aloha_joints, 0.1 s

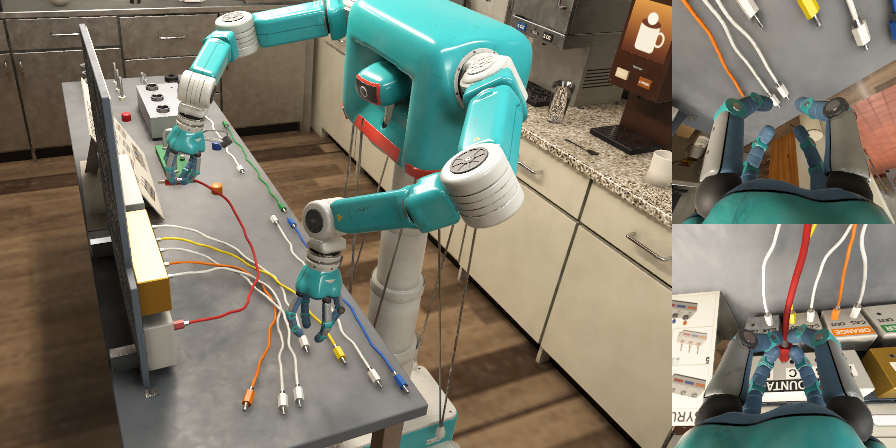R joints 72 35 -75 84 66 -77 26, 539 -136 212, 24 -2 -97, 76 63 17, 13, tips 0 -10 122, 13 0 122, 0 17 123, -15 0 124. L joints 59 68 -90 113 56 -67 70, 400 360 131, 16 18 -97, -99 -2 -17, 37, tips 0 25 123, 25 0 123, 0 -25 123, -25 0 123. Torso joints 640. Base. Camera 743 1141 881, -37 -77 -52, -92 39 6
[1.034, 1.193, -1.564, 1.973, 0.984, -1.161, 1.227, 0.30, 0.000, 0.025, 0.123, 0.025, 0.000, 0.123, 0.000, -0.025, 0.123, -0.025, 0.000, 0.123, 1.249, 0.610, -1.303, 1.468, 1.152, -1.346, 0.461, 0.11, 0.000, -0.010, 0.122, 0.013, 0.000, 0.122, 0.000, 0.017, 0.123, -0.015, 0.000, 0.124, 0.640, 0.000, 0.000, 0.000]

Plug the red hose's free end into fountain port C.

[1.034, 1.192, -1.564, 1.972, 0.985, -1.161, 1.227, 0.30, 0.000, 0.025, 0.124, 0.025, 0.000, 0.123, 0.000, -0.025, 0.124, -0.026, 0.000, 0.124, 1.231, 0.566, -1.316, 1.353, 1.156, -1.270, 0.284, 0.00, 0.000, 0.006, 0.111, -0.013, 0.000, 0.104, 0.000, -0.012, 0.104, 0.014, 0.000, 0.104, 0.640, 0.000, 0.000, 0.000]
